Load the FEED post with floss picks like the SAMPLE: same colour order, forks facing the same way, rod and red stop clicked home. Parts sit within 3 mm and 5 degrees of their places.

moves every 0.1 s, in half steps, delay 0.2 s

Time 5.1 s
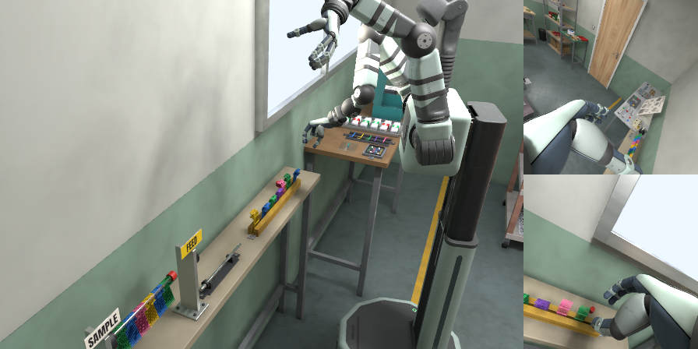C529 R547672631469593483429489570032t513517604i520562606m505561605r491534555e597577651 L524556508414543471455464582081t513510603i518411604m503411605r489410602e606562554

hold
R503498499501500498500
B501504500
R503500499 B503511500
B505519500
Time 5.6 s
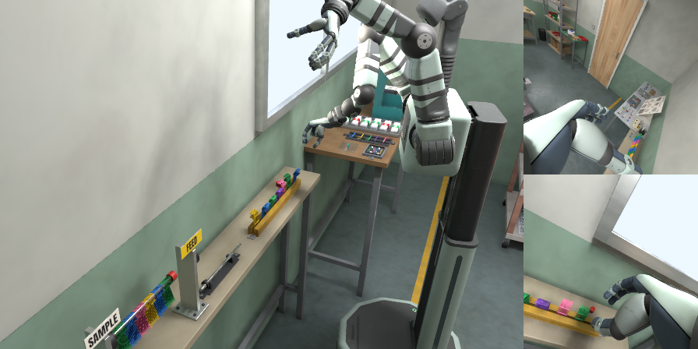C529 R547672631469594483429489570032t513517604i520562606m505561605r491534555e597577650 L524556508414543471455464582081t513510603i518411604m503411605r489410602e605562553

R499500493 B506526500
B507533501
B509539501
B511544500
B512549500
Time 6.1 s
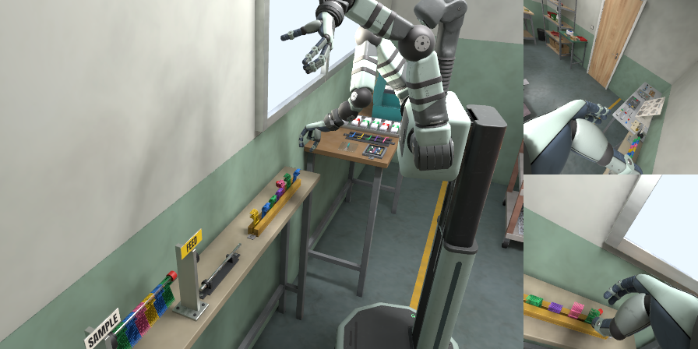C529 R542672619470594483429490570032t513517604i520562606m505561605r491534555e590577636 L518556495414543471455464582081t513510603i518411604m503411605r489410602e599562539

B513554501
B513557501
B514560501
B515562500
B515563500
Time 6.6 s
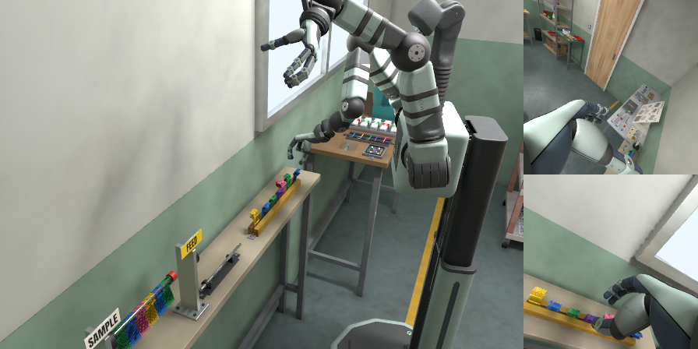C529 R529672592470594483429489570032t513517604i520562606m505561605r491534555e577577608 L506556468414543471455464582081t513510603i518411604m503411605r489410602e586562511

B515563501
B515562501
B514560501
B513558501
B513555500
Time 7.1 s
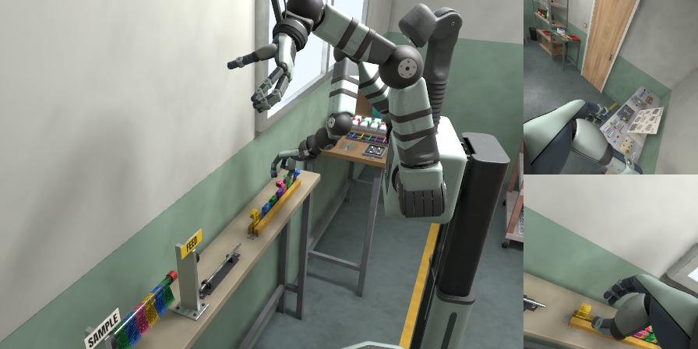C529 R514672558470594483429489570032t513517604i520562606m505561605r491534555e562577576 L491556435414543471454464581081t513510603i518411604m503411605r489410602e571562479

B513551500
B511546501
B510541501
B508535500
B507529500
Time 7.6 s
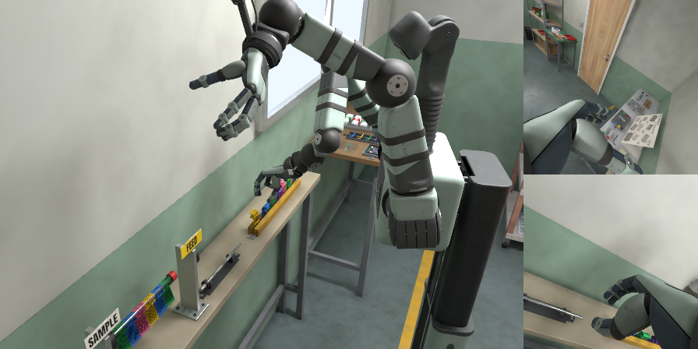C529 R503672533470594483429489569032t513517604i520562606m505561605r491534555e553577554 L480557409414543471454464581081t513510603i518411604m503411605r489410602e562562457

B505521500
B504515500
B502507500
hold
hold
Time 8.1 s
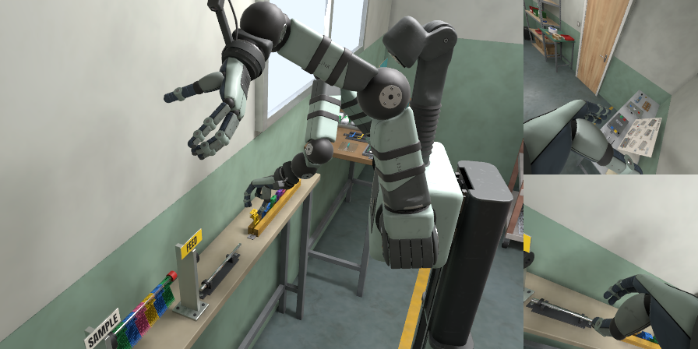C529 R497672520470594483429489569032t513517604i520562606m505561605r491534555e546577541 L474557396414543471454464581081t513510603i518411604m503411605r489410602e556562444

hold
hold
hold
hold
hold
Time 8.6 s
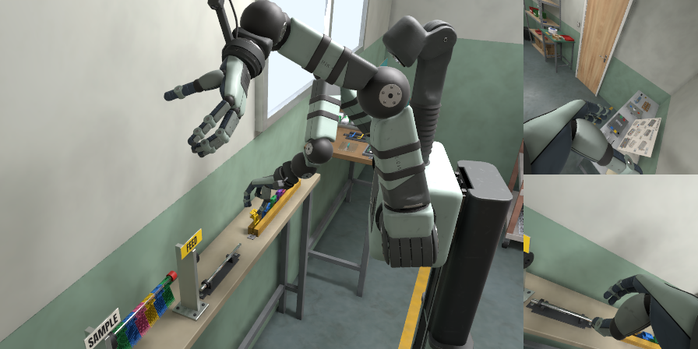C529 R497672520470594483429489569032t513517604i520562606m505561605r491534555e546577540 L474556397414543471454464581081t513510603i518411604m503411605r489410602e555562443

hold
hold
R501502503
R490522506
R476546510
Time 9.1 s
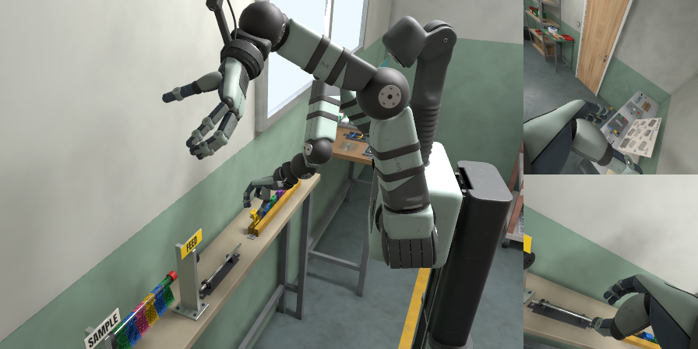C529 R496672520470594483429489569032t513517604i520562606m505561605r491534555e546577540 L474556396414543471454464581081t513510603i518411604m503411605r489410602e555562443

R461570513
R452586517498500499500
R455594516
R459596512
R466598504
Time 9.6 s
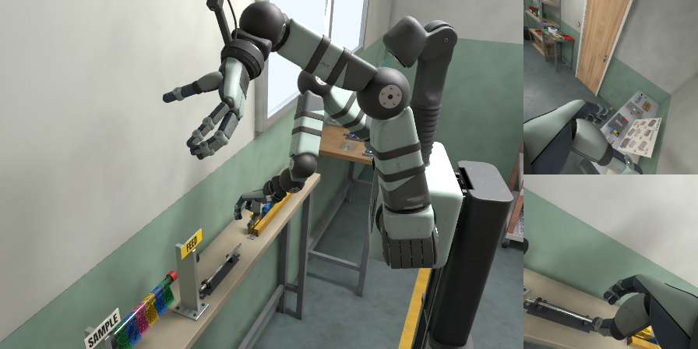C529 R487690523470594483429490570032t513517604i520562606m505561605r491534555e532593540 L473556396414543471454464581081t513510603i518411604m503411605r489410602e555562443

R471594498
R478578495
R487556495e481558497
R494530499
hold
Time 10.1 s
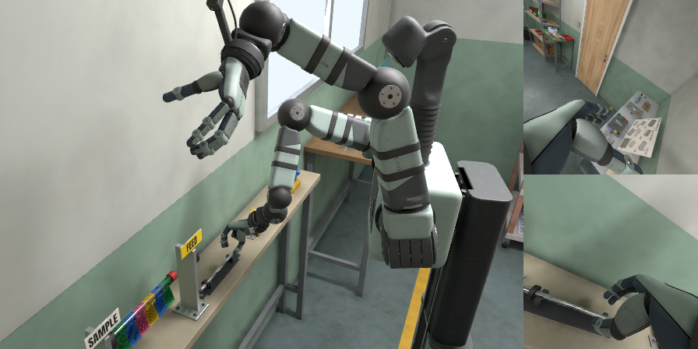C529 R478714524470594483429490569032t513517604i520562606m505561605r491534555e523613538 L474556396414543471454464581081t513510603i518411604m503411605r489410602e555562443

hold
hold
R503498499
hold
R498508499
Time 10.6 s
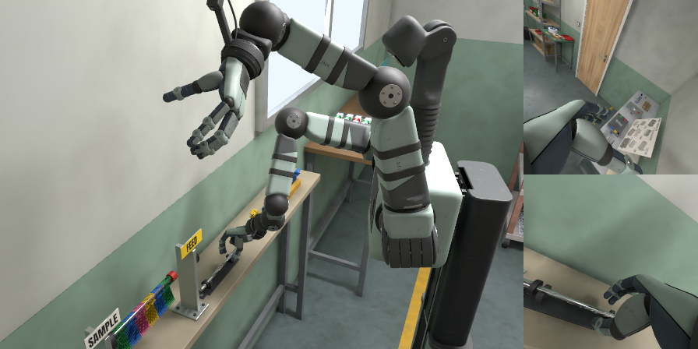C529 R478717524470594483429490569032t513517604i520562606m505561605r491534555e523615538 L474556396414543471454464581081t513510603i518411604m503411605r489410602e556562443

R495522497
R493530496
R491530495
R492526493
R496524495
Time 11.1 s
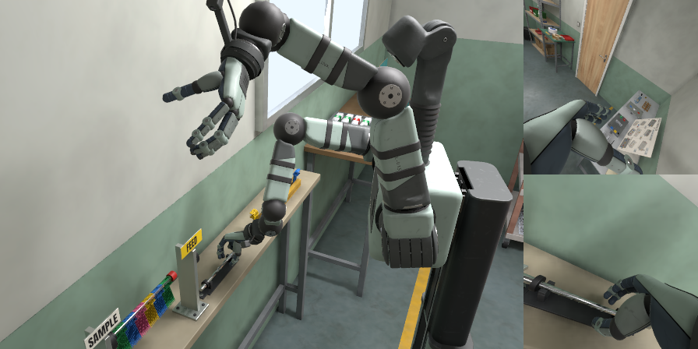C529 R476722523470594483429490569032t513517604i520562606m505561605r491534555e522619537 L474556396414543471454464581081t513510603i518411604m503411605r489410602e555562443

R496516498
hold
R503500499
Rt500502500i500498500m500498500
Rt500505500i500494500m500495500
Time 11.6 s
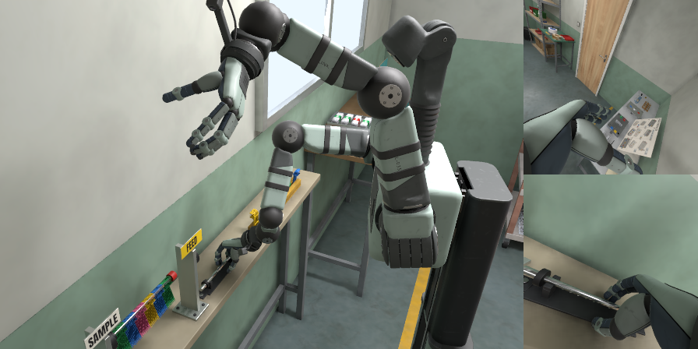C529 R474726522470594483429490569032t513517604i520562606m505561605r491534555e521624535 L474556396414543471454464581081t513510603i518411604m503411605r489410602e556562443

Rm500495500
Rt500504500i500494500m500495500
Rt500504500i500494500m500495500
Rt500504500i500494500m500495500
Rt500504500i500494500m500495500
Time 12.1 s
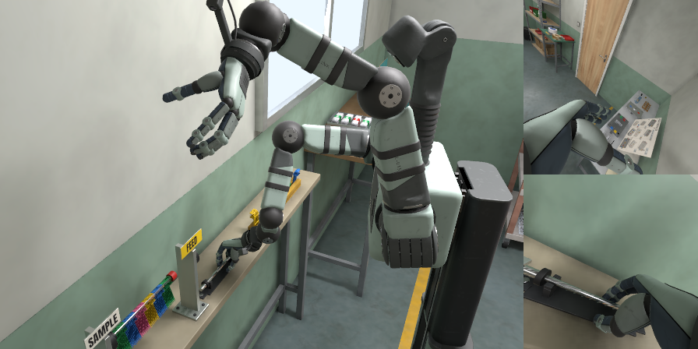C529 R474727522470594483429490569020t513522604i520555606m505555605r491534555e521624535 L474556396414543471454464581081t513510603i518411604m503411605r489410602e556562443

Rt500504500i500494500m500495500
Rt500504500i500493500m500495500
Rt500504500i500498499m500494500
Rt499504500i500499499m500494500
Rt499504500m500495500
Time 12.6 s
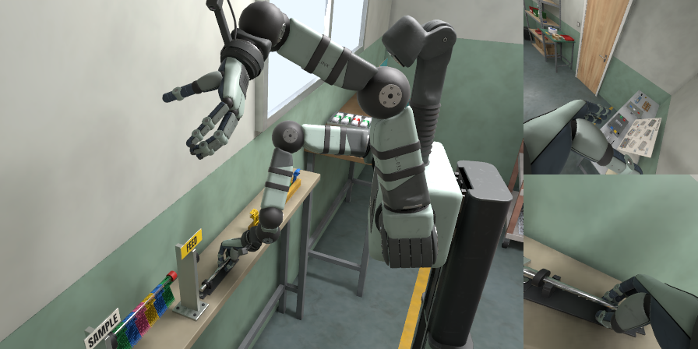C529 R474727522470594483429490569007t513528604i520548607m505548606r491534555e521624535 L474556396414543471454464581081t513510603i518411604m503411605r489410602e556562443

Rt500505500m500499499
Rt500505500m500500499
Rt500505500
Rt500503499i499496499m500495499
Rt501507496i498493497m499492497r500500498
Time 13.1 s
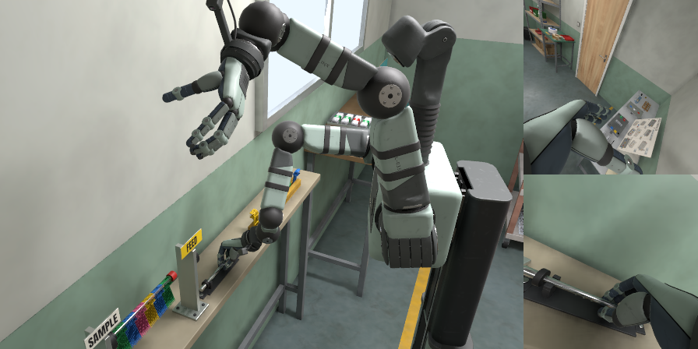C529 R474727522470594483429490569000t513535605i520549606m506546606r491534555e521624535 L474556396414543471454464581081t513510603i518411604m503411605r489410602e556562443

R502496501t502513493i498490496m499490495
R503480499m499490495r500500498
R504460497m499492496r500500498
R501444498502500508500t500506498i499496499m499495498r500500498
R500432500506500515500t500507497m499495497r500500498
